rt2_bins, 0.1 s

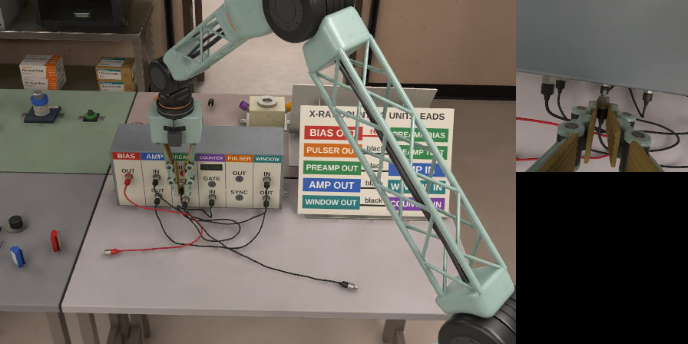R 649 -585 115, 0 -4 -100, -100 -3 0, 13. Camera 429 693 1087, 1 -81 -58, -100 -3 2

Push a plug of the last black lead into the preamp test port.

0 128 127 124 128 128 128 255
